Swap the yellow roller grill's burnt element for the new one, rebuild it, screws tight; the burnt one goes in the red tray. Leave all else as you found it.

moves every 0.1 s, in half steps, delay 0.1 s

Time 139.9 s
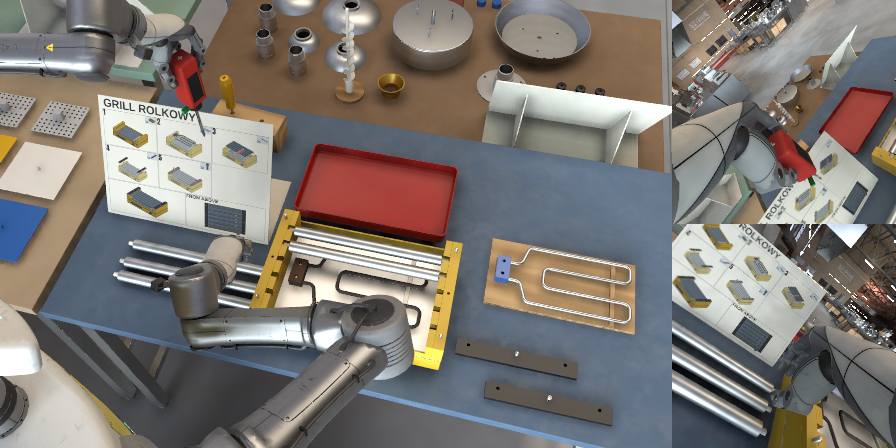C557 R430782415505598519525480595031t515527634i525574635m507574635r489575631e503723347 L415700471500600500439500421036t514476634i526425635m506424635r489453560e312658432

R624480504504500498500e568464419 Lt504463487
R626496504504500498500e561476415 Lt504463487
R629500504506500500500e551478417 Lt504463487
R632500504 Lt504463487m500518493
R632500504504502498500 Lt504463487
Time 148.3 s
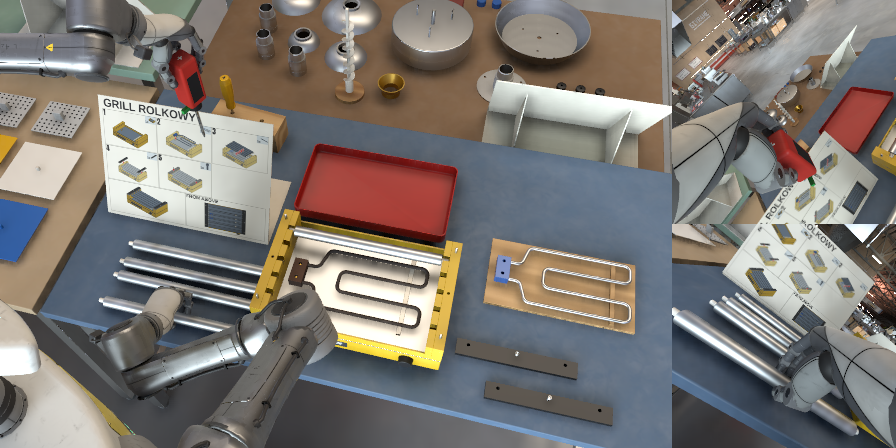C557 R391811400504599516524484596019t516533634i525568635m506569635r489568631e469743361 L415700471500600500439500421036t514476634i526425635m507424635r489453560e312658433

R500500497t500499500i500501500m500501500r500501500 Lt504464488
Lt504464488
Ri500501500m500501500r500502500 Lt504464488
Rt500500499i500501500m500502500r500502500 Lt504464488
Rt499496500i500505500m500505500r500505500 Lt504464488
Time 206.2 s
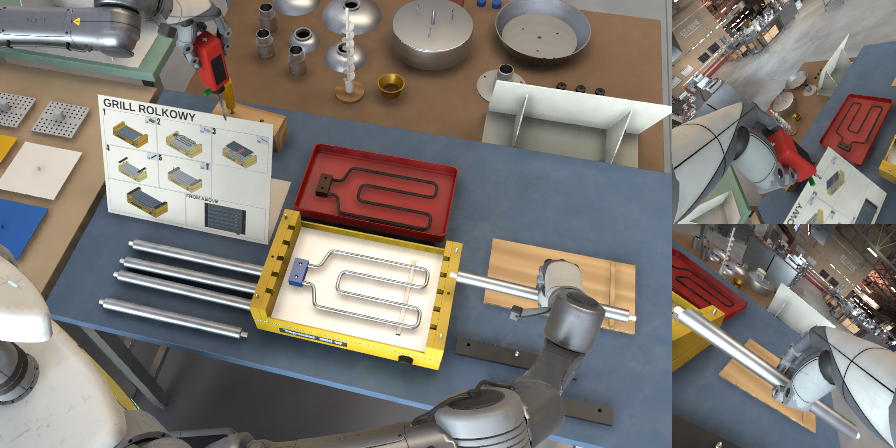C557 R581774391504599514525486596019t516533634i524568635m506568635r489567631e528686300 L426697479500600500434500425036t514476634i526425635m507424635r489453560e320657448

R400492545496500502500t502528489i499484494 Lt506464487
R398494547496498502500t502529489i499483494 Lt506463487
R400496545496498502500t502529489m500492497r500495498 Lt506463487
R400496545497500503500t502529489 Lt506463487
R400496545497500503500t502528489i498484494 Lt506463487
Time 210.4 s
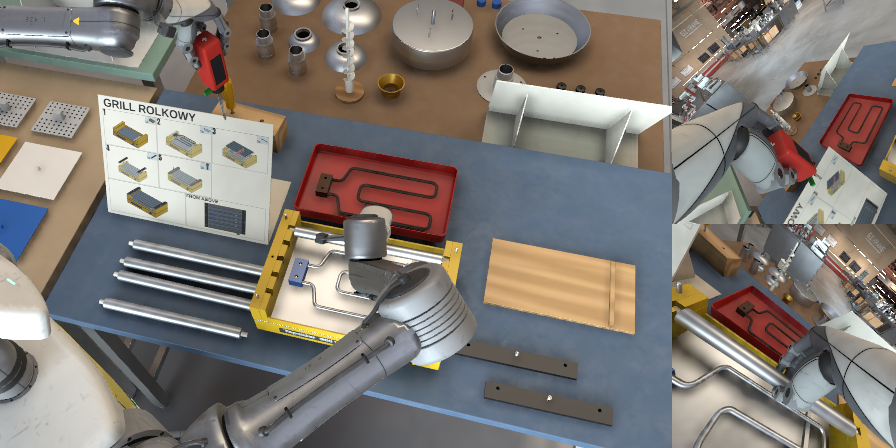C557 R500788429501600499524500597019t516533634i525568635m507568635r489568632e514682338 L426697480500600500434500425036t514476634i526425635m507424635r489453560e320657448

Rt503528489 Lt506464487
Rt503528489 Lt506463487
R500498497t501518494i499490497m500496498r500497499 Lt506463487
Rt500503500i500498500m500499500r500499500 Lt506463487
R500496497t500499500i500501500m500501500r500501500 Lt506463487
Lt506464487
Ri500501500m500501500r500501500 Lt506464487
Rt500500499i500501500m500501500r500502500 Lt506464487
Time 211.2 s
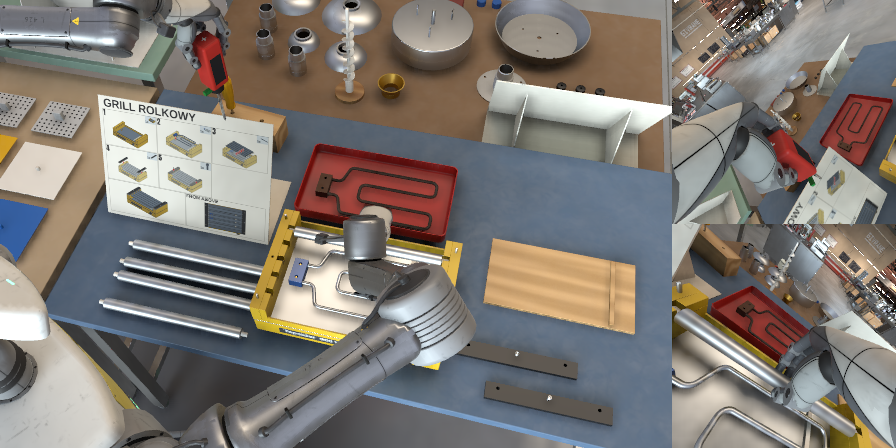C557 R500788430501600499524500597023t515531634i525569635m507570635r489569632e514682338 L426697480500600500434500425036t514476634i526425635m507424635r489453560e320657448

Rt500497500i500504500m500504500r500504500 Lt506463487
R500496497t499495500i500505500m500504500r500506500 Lt506463487
R500486497t499496500 Lt506463487
R498470496t500499500i500501500 Lt506463487
R494452495e487456502 Lt506464487
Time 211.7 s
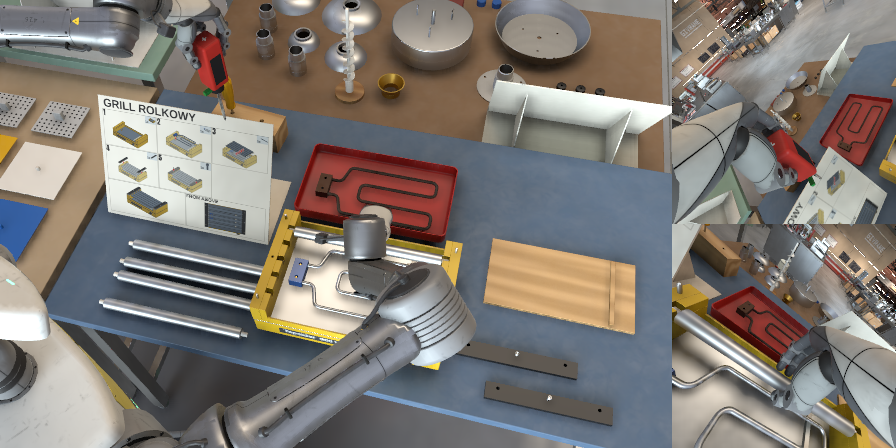C557 R500787430501600500524500597031t515527634i525574635m507574635r489575632e514682338 L426697480500600500434500425036t514476634i526425635m507424635r489453560e320657448

R484442491t500499500i500501500m500501500r500501500e483446501 Lt506464487
R456452483501500498500t500499500e487460499 Lt506464487
R422472474503500500500e493484502 Lt506463487
R394490469504500501500e495504512 Lt506463487
R377500465506500500500e490514523 Lt506463487
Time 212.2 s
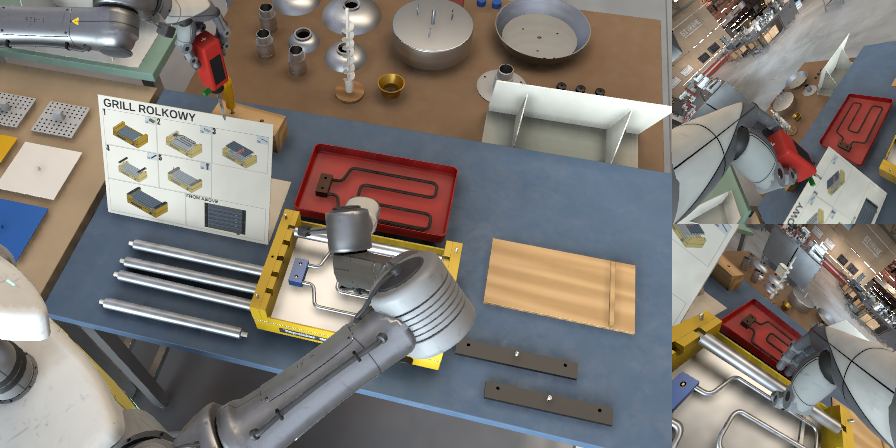C557 R491776427502600501524498597033t515526634i525576635m507575635r489576632e512671336 L426697480500600500434500425036t514476634i526425635m507424635r489453560e320657448

R370504461504500498500 Lt506463487
R365504460504500498500 Lt506464487
R364504461506500500500e466522558 Lt506464487
R367504461e456522565 Lt506464487
R370510461504500501500e444530573 Lt506463487
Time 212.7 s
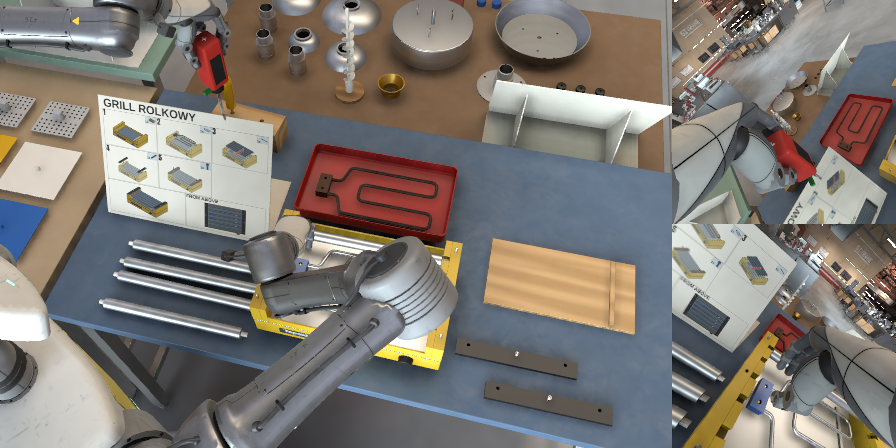C557 R456777417503600507525493597033t515526634i525576635m507575635r489576632e507676346 L426697480500600500434500425036t514476634i526425635m507424635r489453560e320657448

R370520461506500500500e435540581 Lt506463487
R373536464506500500500e425564583 Lt506463487
R377550465504500498500e416578581 Lt506463487
R380558464504500498500e406588575 Lt506464487
R381558463506500500500e398588565 Lt506464487
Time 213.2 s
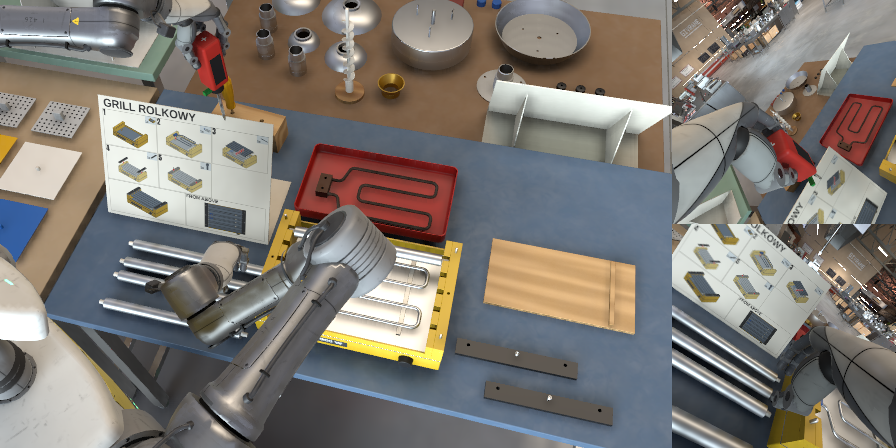C557 R422784408503599511525489596033t515526634i525576635m507575635r489576632e488690367 L426697480500600500434500425036t514476634i526425635m507424635r489453560e320657448

R387554465506500500500e399580552 Lt506464487
R400548469e413588533 Lt506463487
R423534476503500500500e450586512 Lt506463487
R452522482e480580496 Lt506463487
R479512490e495548493 Lt506463487
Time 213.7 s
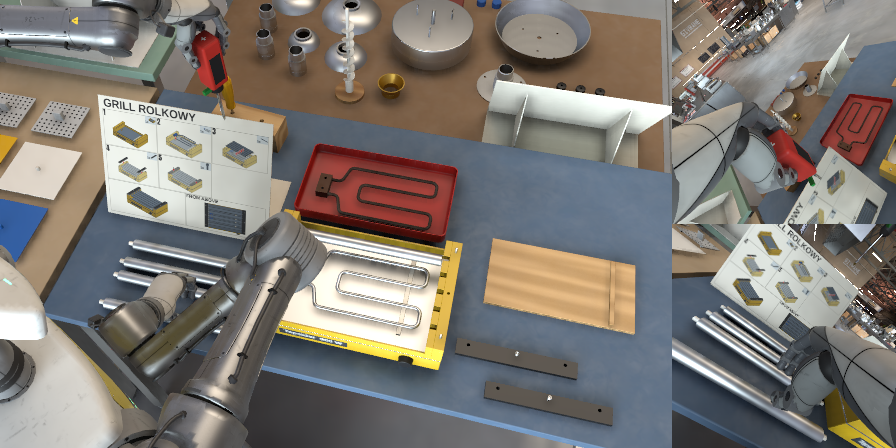C557 R395798400504599515525485596033t515526634i525576635m507575635r489576632e464713379 L426697480500600500434500425036t514476634i526425635m507424635r489453560e320657448

R494504495e500516497 Lt506464487
Re501502498 Lt506464487
Lt506464487
Lt506463487
Lt506463487
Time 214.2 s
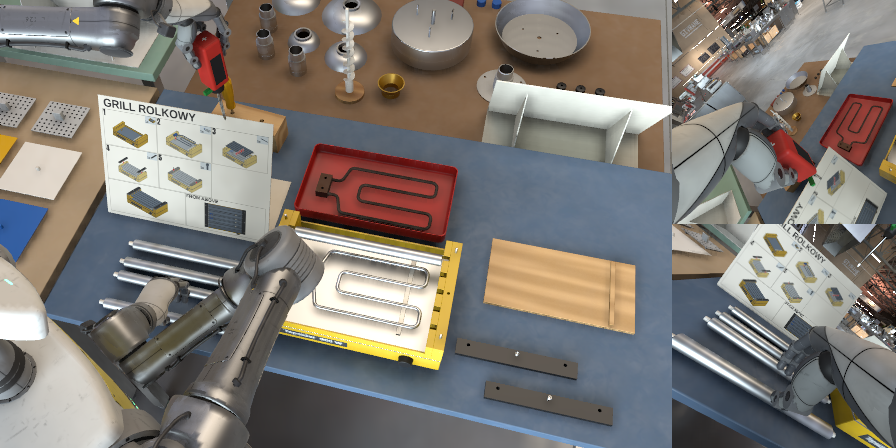C557 R392800399504599515525485595033t515526634i525576635m507575635r489576632e463719378 L426697480500600500434500425036t514476634i526425635m507424635r489453560e320657448

Lt506463487
Lt506463487
Lt506464487
Lt506464487
R500506497e505518494 Lt506463487
R498518496501498498500e512542486 Lt506463487
R498534496e513560479 Lt506463487
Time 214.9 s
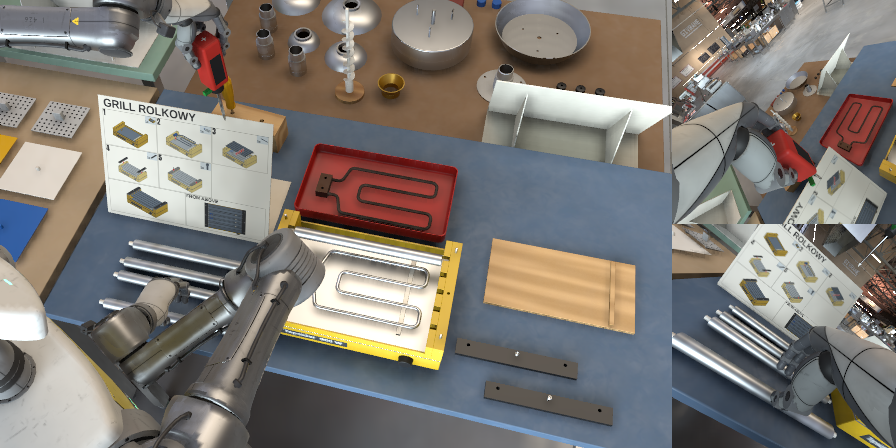C557 R392801399504599515525484596033t515526634i525576635m507575635r489576632e464721377 L426697480500600500434500425036t514476634i526425635m507424635r489453560e320657448

R498544496e512570474 Lt506463487
R498544496e511560475 Lt506464487
R498534496i500499500m499499500r500498500e506544481 Lt506464487
R498520496t501503500i500496500m499496500r500495500e509532484 Lt506463487
Rt501507500i500492500m500492500r500494500e510526485 Lt506463487
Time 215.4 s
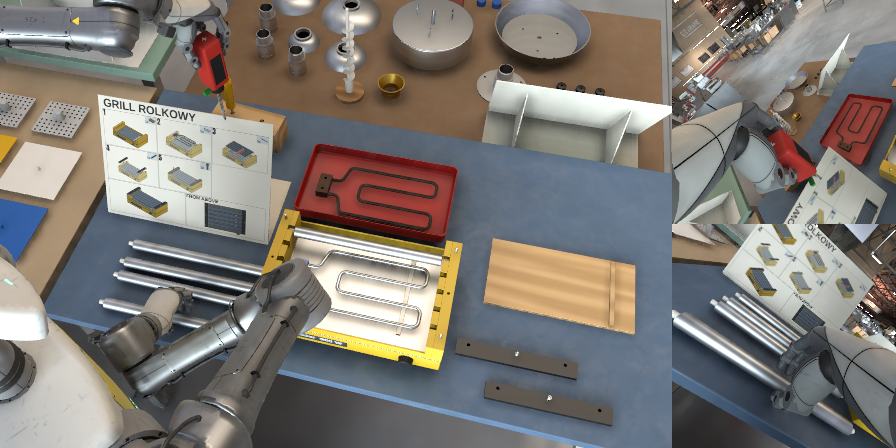C557 R391811399505599515524484596033t515526634i525575635m506574635r489575632e466736372 L426697480500600500434500425036t514476634i526425635m507424635r489453560e320657448

R500502497502500501500t502510500i500495500m500495500r500494500e512520486 Lt506463487
Rt500503501i500494500m501500500r500494500e512520486 Lt506463487
R500502497t500501499i499498499m500499499r500494500e509520487 Lt506464487
R501504498t501515495i498490497m500493498r500496499e509520487 Lt506464487
Rt503529489i498483494m499490497r500494498e506516490 Lt506463487
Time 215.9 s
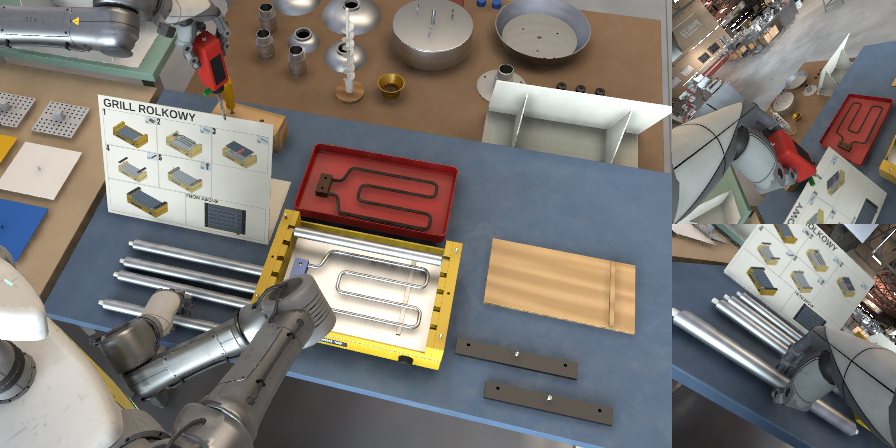C557 R391812399504599516524484596022t515531634i525569635m507570635r489568632e468742368 L426697480500600500434500425036t514476634i526425635m507424635r489453560e320657448

Rt504535485i498480492m499490496r500493497 Lt506463487
Rt504535485 Lt506463487
Rt504535485i497480493m500489496r500494498 Lt506463487
Rt504535485 Lt506464487
Rt503534486i497481493m500490496e499486507 Lt506464487
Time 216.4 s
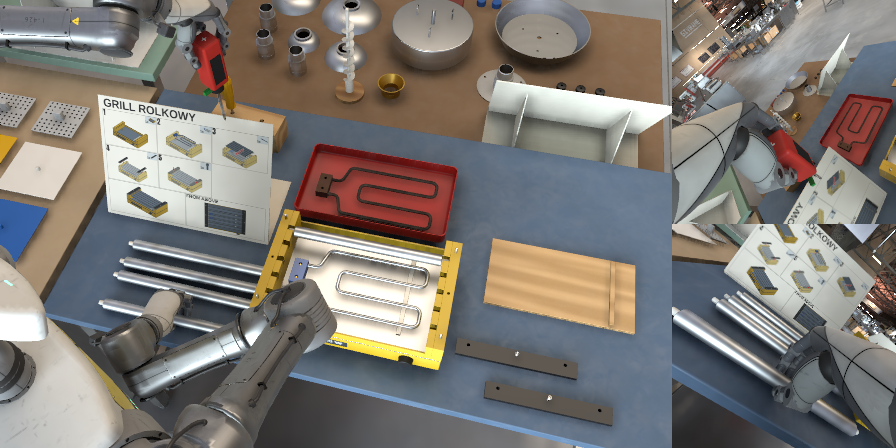C557 R391812399504599516524484596018t516533634i525567635m507568635r488567632e468744367 L426697480500600500434500425036t514476634i526425635m507424635r489453560e320657448

Rt503532487i498482493r500495498e491468519 Lt506463487
R500502497500500500500t502529489i498483494m499491497e488458526 Lt506463487
R500496497t502528489i498485494m499492497e491468519 Lt506463487
R500484497t502527490i498485495r500496499e506496500 Lt506463487
R500462497t502526491i498486495e519516485 Lt506463487
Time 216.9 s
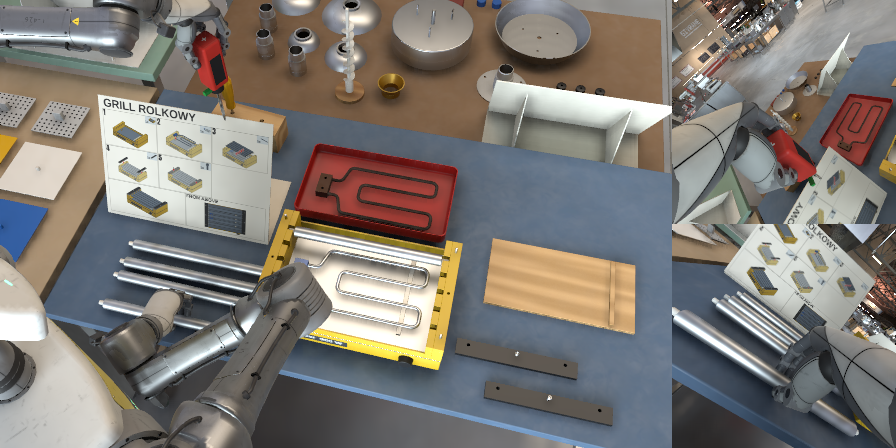C557 R391812399504599516524484596019t516533634i525567635m506568635r488567631e466738371 L426697480500600500434500425036t514476634i526425635m507424635r489453560e320657448

R501438496t502525491e520504489 Lt506464487
R504416495t501525491m500493497e516464509 Lt506464487
R504400498t501525491e513440519 Lt506464487
R508392499t501525491e518436516 Lt506463487
R516390500501500498500t501526491e523438510 Lt506463487
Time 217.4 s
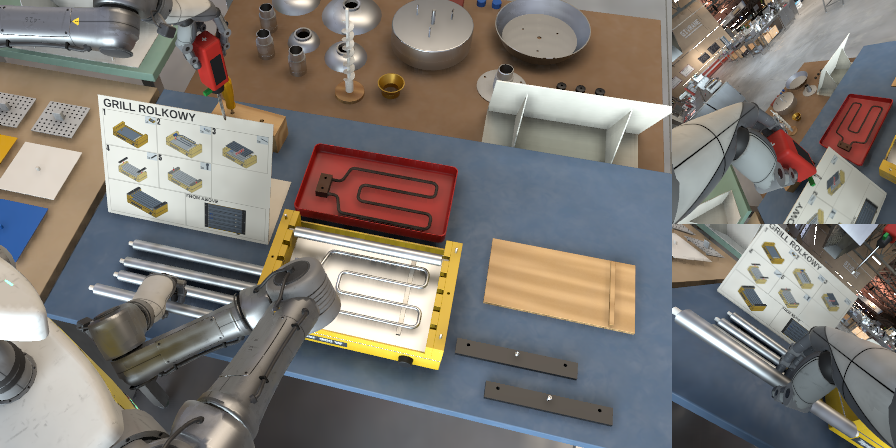C557 R392792399504599516524484596019t516532634i525567635m506568635r488567631e470733371 L426697480500600500434500425036t514476634i526425635m507424635r489453560e320657448

R534402503t501526491e541438499 Lt506463487
R564424508503500500500t501526490e569444478 Lt506463487
R589446511t501526490e588446460 Lt506463487
R600468513504500498500t501526490e598454445 Lt506464487
R605482517t501527490i498485495m500492497e595462434 Lt506464487
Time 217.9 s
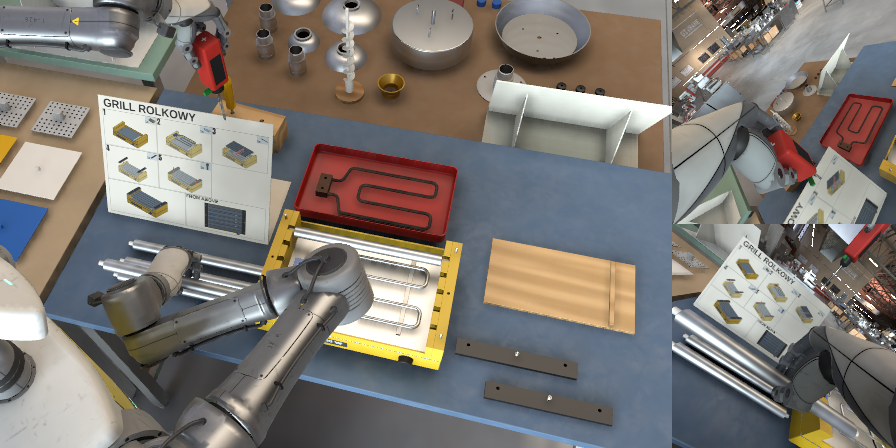C557 R407772402504598517524483596019t516532634i525567635m506568635r488567631e485718368 L426697480500600500434500425036t514476634i526425635m507424635r489453560e321657448

R606492515504500498500t501527490e592482421 Lt506464487
R606498515t501527490e586494413 Lt506463487
R609504515504502498500t501527490e582490409 Lt506463487
R609504515506502500500t501527490e570484410 Lt506463487
R607504514t501527490e562480411 Lt506463487
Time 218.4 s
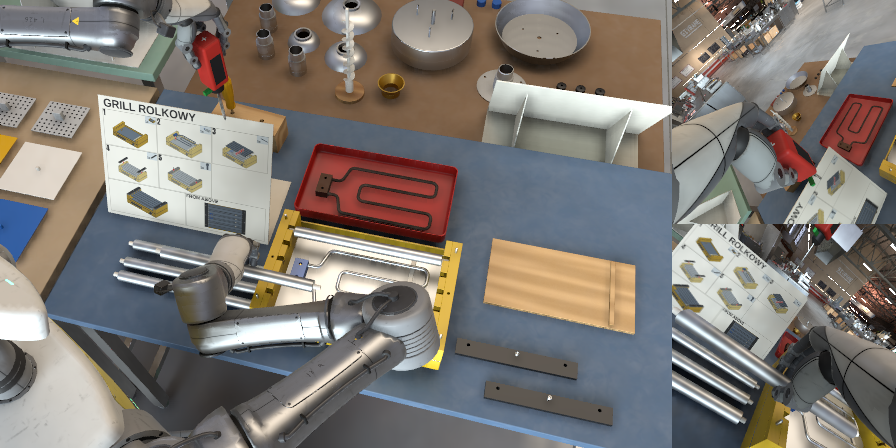C557 R436771408506598520524479595019t516532634i525567635m507567635r488567631e509712347 L426697480500600500434500425036t514476634i526425635m507424635r489453560e320657448

R609504515504500498500t501526490e552484413 Lt506463487
R607504517504500498500t500526490e545480417 Lt506464487
R609504515506500500500t500526490i499486495e537482421 Lt506464487
R607504514t500526490e530486426 Lt506463487
R609502515504500498500t500526490e524490433 Lt506463487
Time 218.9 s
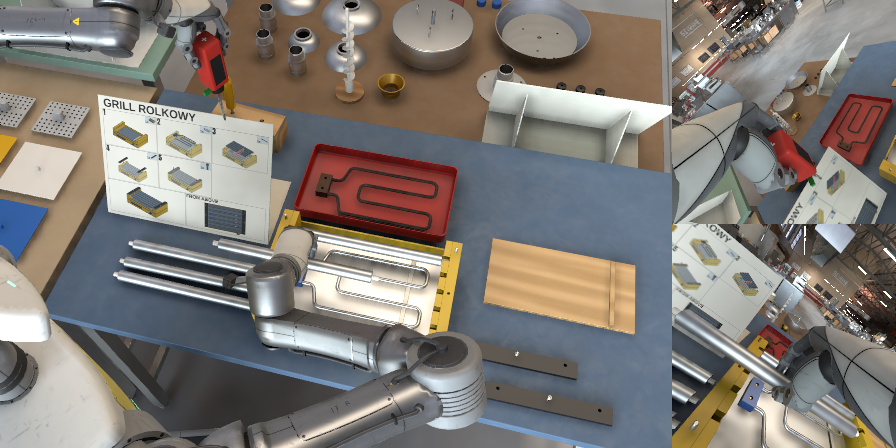C557 R466773413506597523524476594019t516532634i525567635m507567635r488567631e522707325 L426697480500600500434500425036t514476634i526425635m507424635r489453560e320658448

R606504515504502498500t500526490e519490442 Lt506463487
R603506515506502500500t500527490e514496451 Lt506463487
R599512514t500527490e510504458 Lt506463487
R579518510503500500500t500527490e505514473 Lt506464487
R549522505503500500500t500527490e502522486 Lt506464487
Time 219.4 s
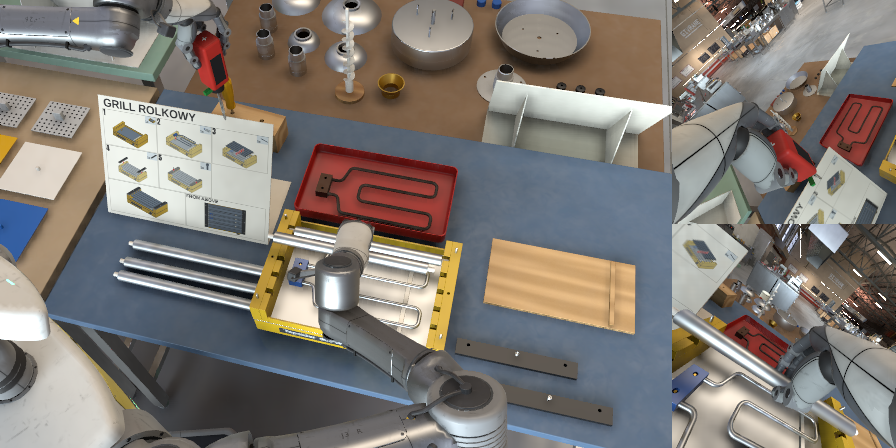C557 R493776418507596525524474593019t516532634i525567635m507567635r488567631e527705310 L426697480500600500434500425036t514476634i526425635m507424635r489453560e320657448

R523520501t500527490e500520497 Lt506463487
Rt500526490e499514502 Lt506463487
Rt500526490 Lt506463487
Rt500526490 Lt506463487
Rt500527490 Lt506463487
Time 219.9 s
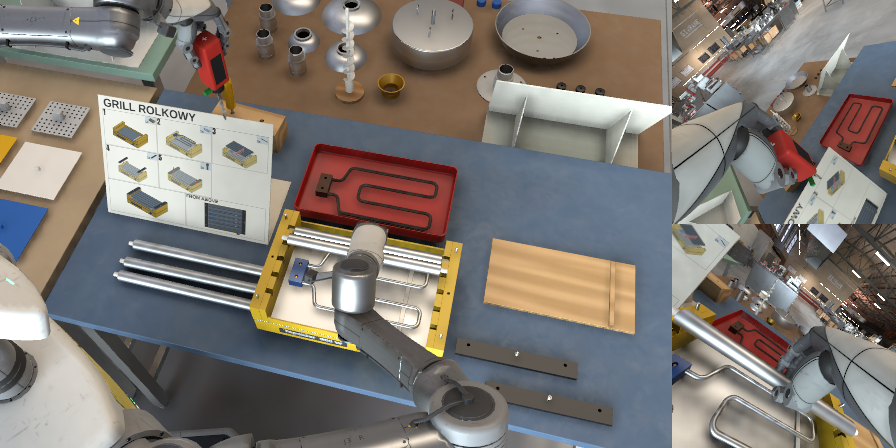C557 R498780419507596526524473593019t516532634i525567635m507567635r488567631e528708308 L426697480500600500434500425036t514476634i526425635m507424635r489453560e320657448

Rt500527490 Lt506464487
Rt500527490 Lt506464487
Rt500527490 Lt506463487
Rt500527490
R497496497t500527490
Rt500527490 Lt506463487
Rt499527490 Lt506463487
R500498497t499526490 Lt506464487
R500506500501500498500t499526490 Lt506464487
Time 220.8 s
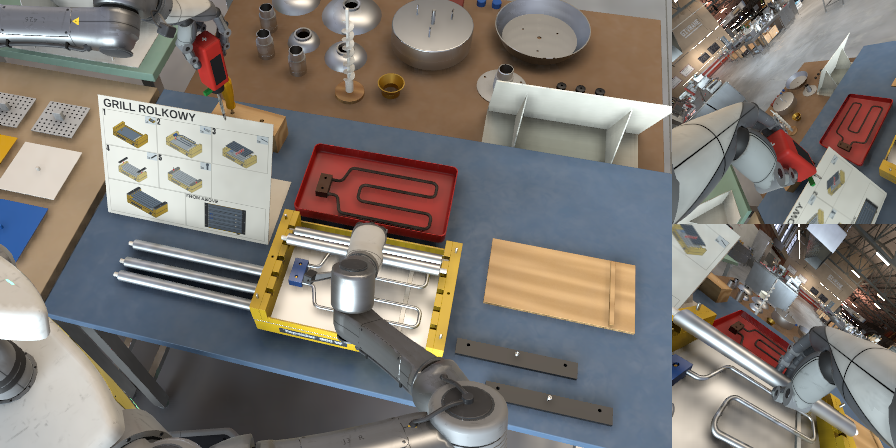C557 R497780419507596526524473593019t516532634i525567635m507567635r488567631e528708308 L426697480500600500434500425036t514476634i526425635m507424635r489453560e320657448

R499518502t499527490 Lt506463487
R499526502t499527490e496520510
R498528499t499527490e495522512
R500526497t499527490e495524509
R500520497t499527490e496520505 Lt506463487
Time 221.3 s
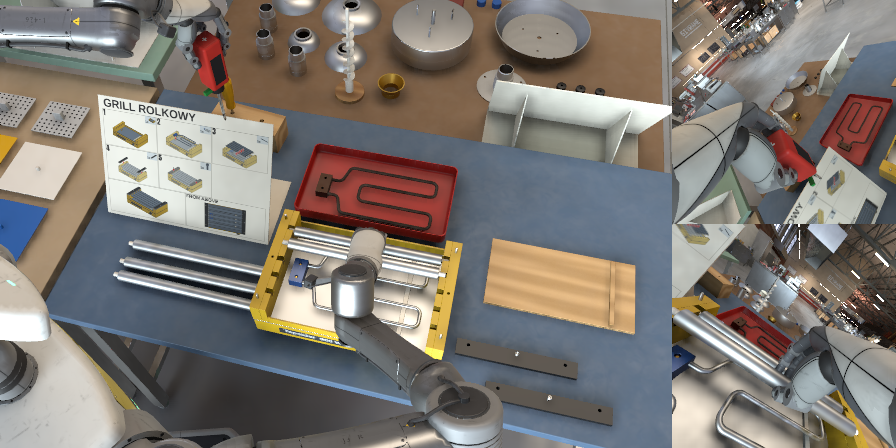C557 R497786420508596527524472593019t516532634i525567635m507567635r488567631e527713309 L426697480500600500434500425036t514476634i526425635m507424635r489453560e320657448

R498510496t499527490 Lt506464487
Rt499527490
Rt499527490 Lt506463487
Rt499527490
R498500499t499522493i498489496m500493497r501497499
Rt499508498i499496499m500497499r500499500
R500498497t500499500i500501500m500501500r499500500
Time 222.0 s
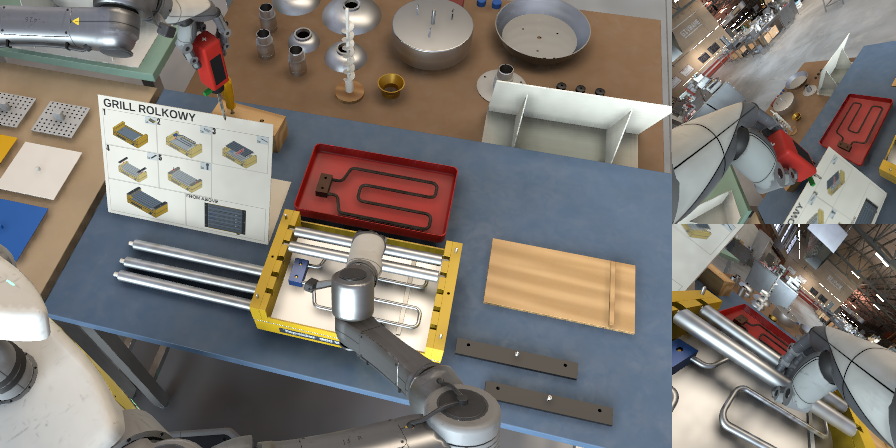C557 R497788420508596527524472593019t516532634i525567635m507567635r489567631e527715309 L426697480500600500434500425036t514476634i526425635m507424635r489453560e320657448

Rr499501500 Lt506464487
R500498497i500501500m500501500r500501500
Rt500500499i500501500m500501500r500502500
Rt500498500i500503500m500503500r500503500 Lt506463487
Rt499496500i500505500m500506500r500506500
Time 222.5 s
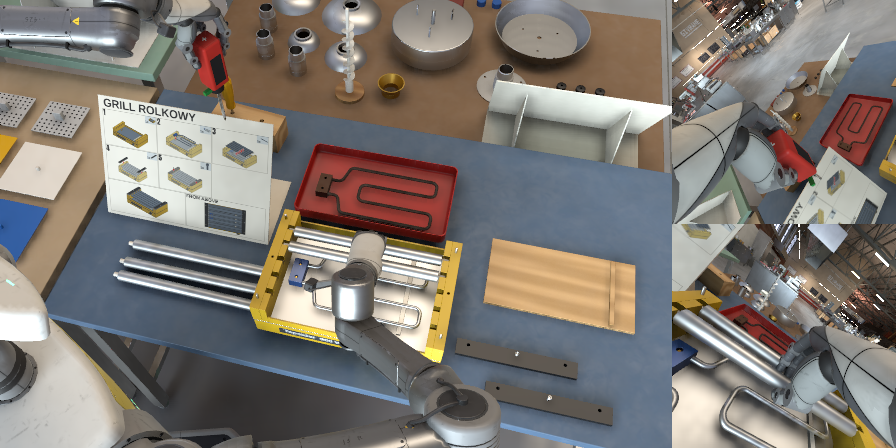C557 R497788420507596527524472593023t515530634i525569636m507569635r488569632e527715309 L426697480500600500434500425036t514476634i526425635m507424635r489453560e320657448

R500492497m500506500
R500478497t500498500m499506500
R497462497r501501500
R491448498t500501500m499500500
R476446497t500499500i500501500m500499500r500502500
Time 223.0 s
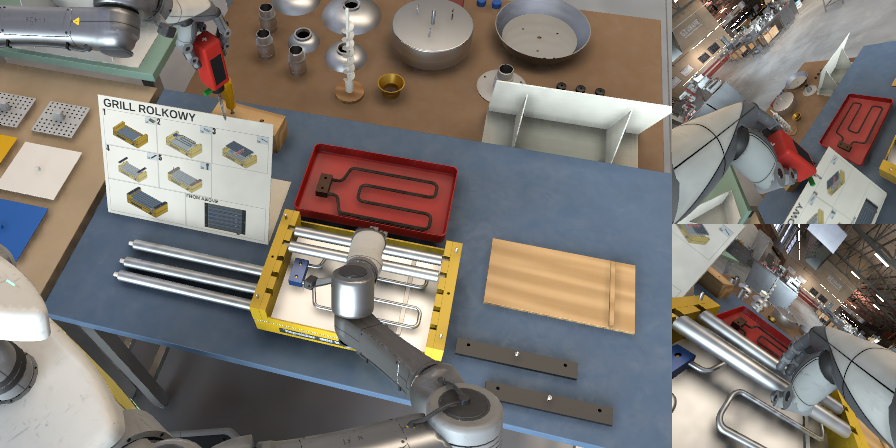C557 R497784420507596527524472593033t515526634i525574636m506577635r488574632e527712309 L426697480500600500434500425036t514476634i526425635m507424635r489453560e320657448

R447460494498500499500e495472530
R416480493496500499500e490486545
R390492492496500502500e482504564
R376500490496500502500e475516574
R370502491494500500500e468518586
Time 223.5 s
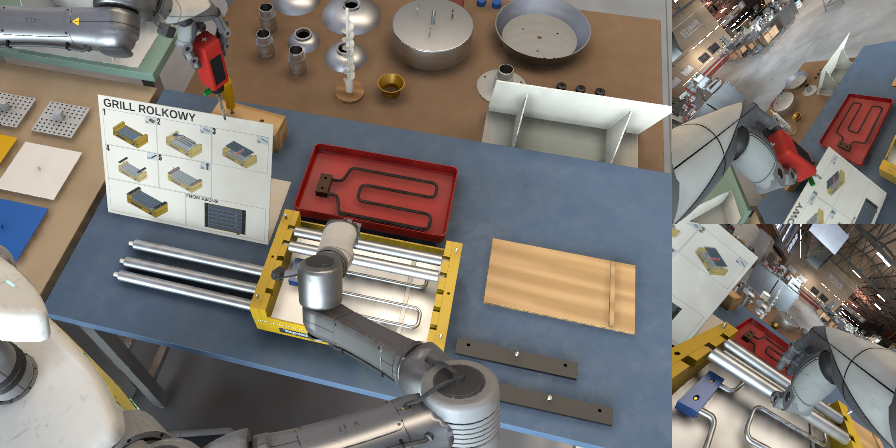C557 R480776418507596525524474593033t515526634i525575636m506576635r488576632e525707317 L426697480500600500434500425036t514476634i526425635m507424635r489453560e320657448

R369502489494500500500e460522592
R372504489496500502500e450532591
R372512489496500502500e440538594
R373522490496500502500e430546593
R376534490496500502500e424550588
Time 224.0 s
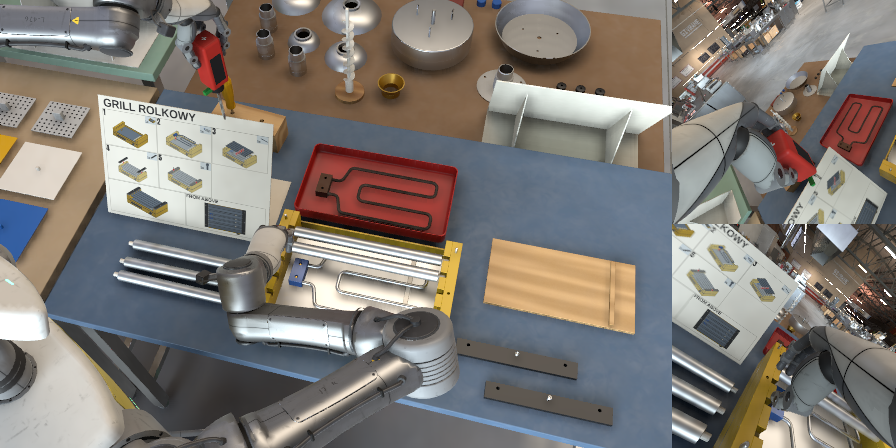C557 R446778416506597522525478594034t515526634i525575636m506576635r488576632e513715340 L426697480500600500434500425036t514476634i526425635m507424635r489453560e320657448

R379544490496500502500e419556578
R383550488496500502500e413562567
R384554490496498502500e408564557
R392552491496498502500e408560548
R400546490e415554537
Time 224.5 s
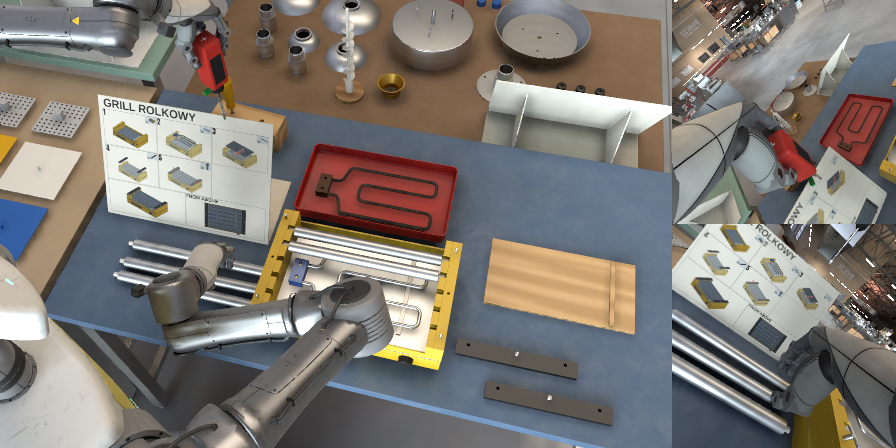C557 R414790414505598517525482595034t515526634i525575636m506576635r488576632e490730360 L426697480500600500434500425036t514476634i526425635m507424635r489453560e320657448

R420536491499500502500e427540526
R447524494
R473512495
R490504496
hold
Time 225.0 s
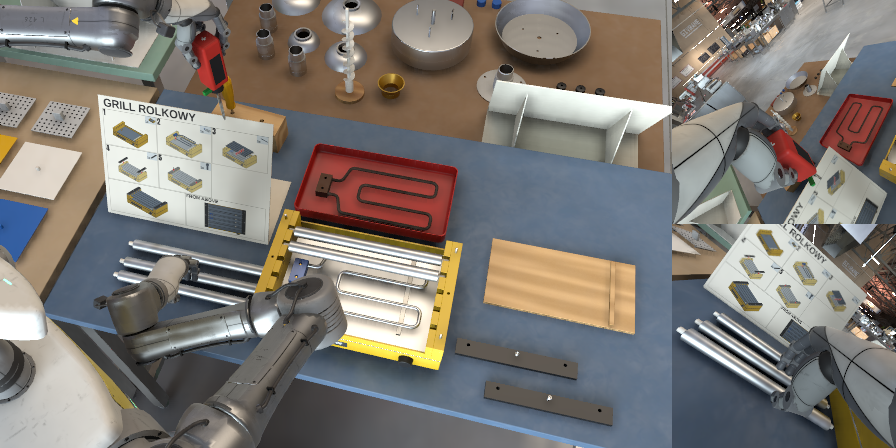C557 R395799412504599516525484595034t515526634i525575636m506576635r488576632e473740367 L426697480500600500434500425036t514476634i526425635m507424635r489453560e320657448

hold
hold
hold
hold
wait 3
R503510505
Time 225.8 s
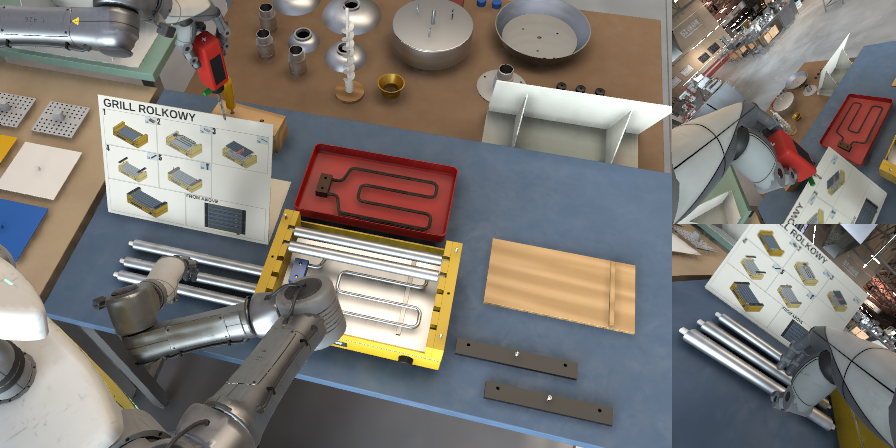C557 R395799412504599516525484595034t515526634i525575636m506576635r488576632e473740367 L426697480500600500434500425036t514476634i526425635m507424635r489453560e320657448

R505522515497502500500
R507534517
R504542511e495514496
R502542504e494514495
R501532498t500501501i500497500m500499501r500497500e495516493
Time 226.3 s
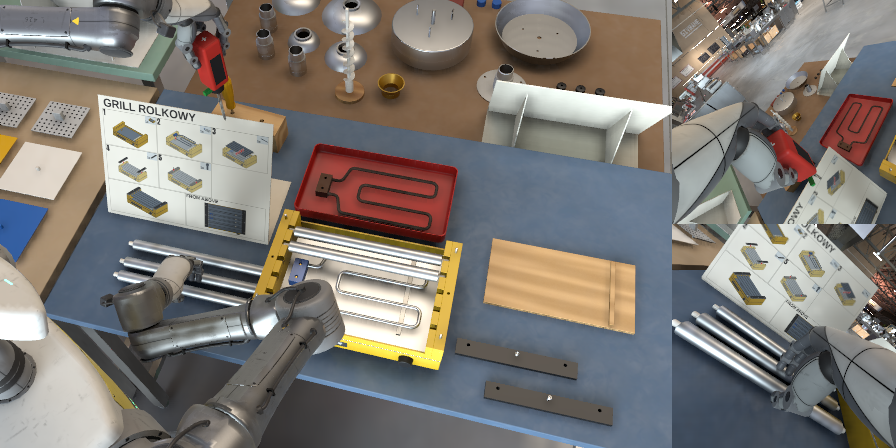C557 R396807416504599514526485596034t515526634i525575636m506576635r488576632e472743366 L426697480500600500434500425036t514476634i526425635m507424635r489453560e320657448

R501518496t501504501i500494500m500495501r500494500e498510496
R500508497t501507501m500493501
R501504498t501506500i500499500m501500500r500494500
Rt501506500r500494500
R500504497t501507498i499495499m500497499r500493500
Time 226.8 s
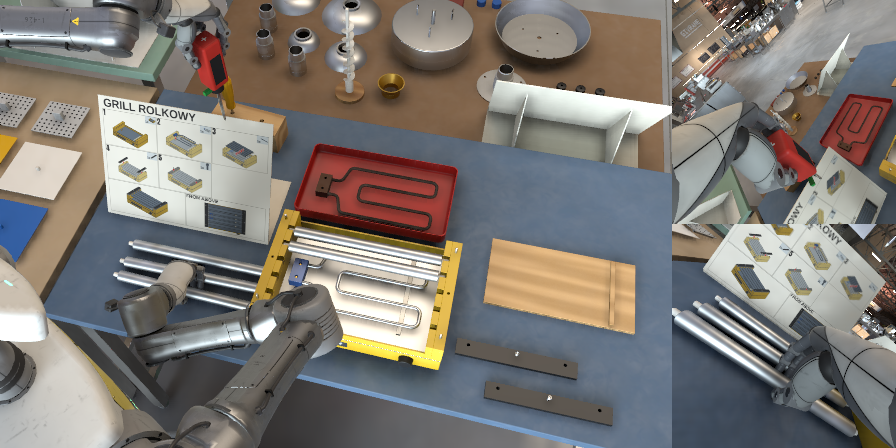C557 R396811416504599515526485595023t515531635i525570636m506569636r488570632e472745365 L426697480500600500434500425036t514476634i526425635m507424635r489453560e320657448

Rt502520493i498487496m500493498r500496499
R500504497t504533486i498481493m500489496r501493497
Rt504536484i498481493m500489496r501492497
Rt504535484r500493498
Rt504535484r500494498
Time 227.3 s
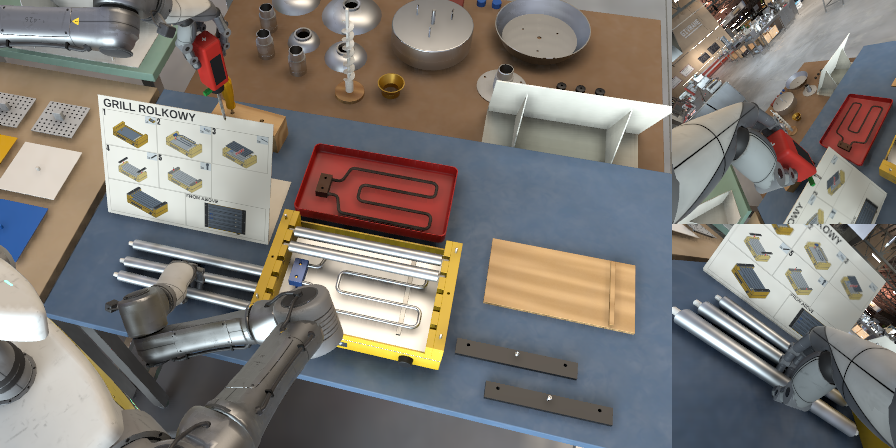C557 R396812416504599515526484595018t516533634i525568635m507568634r489567632e471745365 L426697480500600500434500425036t514476634i526425635m507424635r489453560e320657448

R500500497t504533486m499490497
R500490497t503532487i497483494m499491497
R500474497t503530488
R500448497t503529489i498484495r500495498e508472509
R500424497t503527490i499485495m500492497e511460515
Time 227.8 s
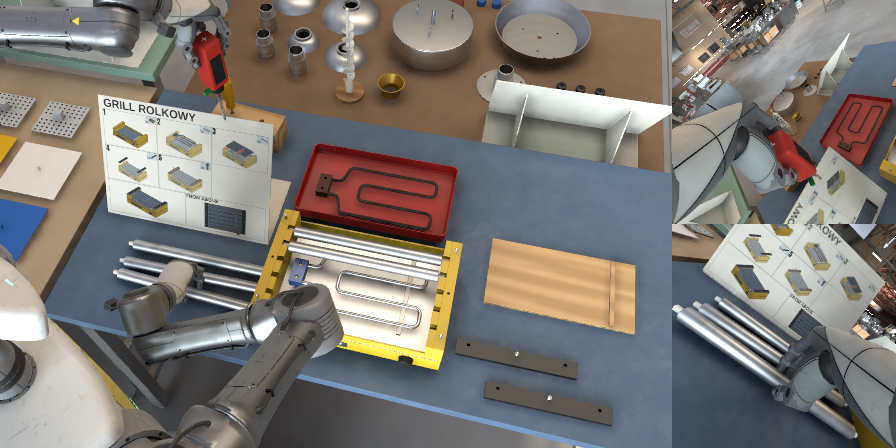C557 R396810416504599514526485595019t516533634i524568635m506568635r489567631e472745365 L426697480500600500434500425036t514476634i526425635m507424635r489453560e320657448

R500406497t502527490r500496499e512454516
R500394497501500498500t502526490i498486495e512450516
R503390497t502525491i498487495e511448515
R508394497501500498500t502524491m499493497e516448512
R532416494503500500500t502525491e537454497
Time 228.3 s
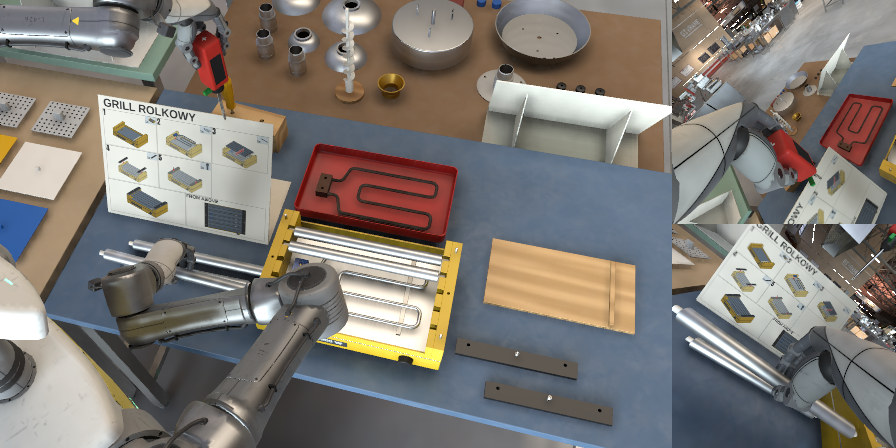C557 R396786416504599515526484595019t516533634i525568635m507568635r489567632e475733369 L426697480500600500434500425036t514476634i526425635m507424635r489453560e320657448

R562442490t502526491m500492497e559462477
R589468490501500498500t502528490i498486495e581474456
R603484489501500498500t503528489i498485495e591476441
R608494488504500498500t503528489e592478431
R608496488t502528489e588480423
